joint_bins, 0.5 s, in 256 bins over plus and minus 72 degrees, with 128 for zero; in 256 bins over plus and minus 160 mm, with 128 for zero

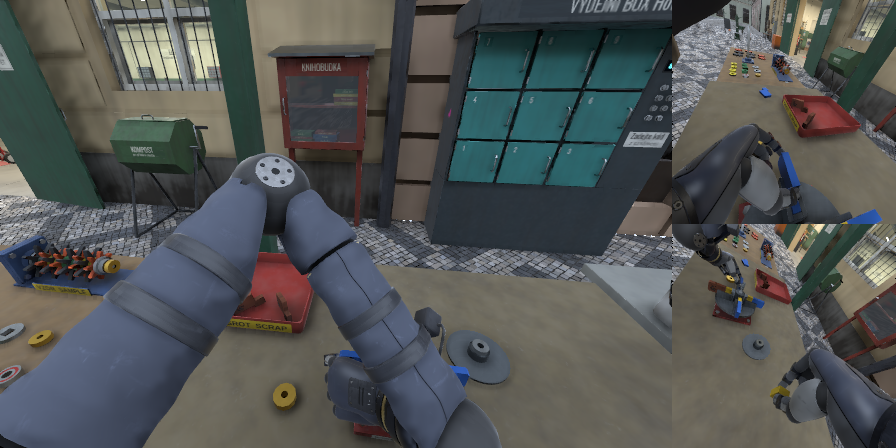R joints 116 59 -105 70 -48 83 122, 560 -361 1052, -1 0 -100, 34 94 0, 0, tips 15 38 124, 16 58 125, 6 45 63, -10 43 56, -22 42 50. L joints 113 -1 -118 122 91 -110 -123, 412 96 920, 72 14 -67, 23 -97 3, 32, tips 13 -15 124, 13 -78 125, 6 -45 63, -10 -43 56, -22 -41 51. Torso joints 603. Base. Camera 136 31 1341, 82 30 -48, 34 -94 0

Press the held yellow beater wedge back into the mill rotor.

128 128 128 128 128 128 128 0 128 128 128 128 128 128 128 128 128 128 128 128 128 128 128 126 127 126 127 126 129 129 44 128 128 128 128 128 128 128 128 128 128 128 128 128 128 128 128 128 128 128
